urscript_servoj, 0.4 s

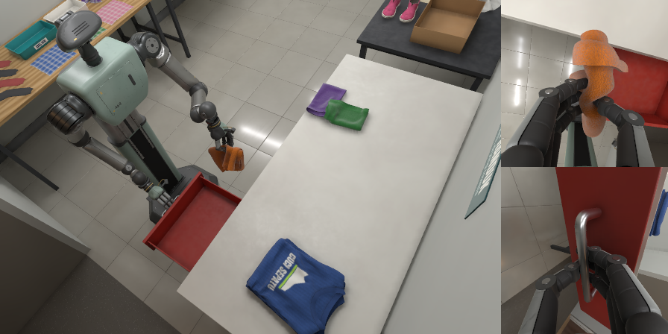R joints -42 -2 -8 88 11 11 -1, 294 -197 704, 84 -6 -55, 55 0 84, 0, tips 0 -5 143, 23 -3 144, 0 6 148, -23 0 145. L joints 19 18 -39 116 52 -115 89, 504 139 993, 24 -5 -97, 13 -99 9, 11, tips 0 19 144, 23 -2 145, 0 -10 146, -23 -2 146. Torso joints 865. Base. Camera 1263 -469 2266, -39 38 -84, 83 55 -14
servoj([-0.7283, -0.0396, -0.1377, 1.5308, 0.1983, 0.1937, -0.0197]) # right
rq_move(255) # right
set_thumb([0.000, -0.005, 0.143]) # right
set_index([0.023, -0.003, 0.144]) # right
set_middle([0.000, 0.006, 0.148]) # right
set_ring([-0.023, 0.000, 0.145]) # right
servoj([0.3247, 0.3163, -0.6732, 2.0243, 0.9059, -2.0059, 1.5527]) # left
rq_move(233) # left
set_thumb([0.000, 0.019, 0.144]) # left
set_index([0.023, -0.002, 0.145]) # left
set_middle([0.000, -0.010, 0.146]) # left
set_ring([-0.023, -0.002, 0.146]) # left
set_torso([0.865])
set_base([0.000, 0.000, 0.0000])

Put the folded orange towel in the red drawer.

servoj([-0.7592, -0.0373, -0.1380, 1.5375, 0.2013, 0.2144, -0.0155]) # right
set_thumb([0.000, 0.013, 0.132]) # right
set_index([0.023, -0.008, 0.141]) # right
set_middle([0.000, -0.009, 0.140]) # right
set_ring([-0.023, -0.010, 0.140]) # right
servoj([0.3240, 0.3176, -0.6744, 2.0271, 0.9057, -2.0054, 1.5541]) # left
rq_move(255) # left
set_thumb([0.000, -0.002, 0.134]) # left
set_index([0.023, 0.009, 0.140]) # left
set_middle([0.000, 0.001, 0.142]) # left
set_ring([-0.023, 0.009, 0.140]) # left
set_base([0.000, 0.000, -0.0001])
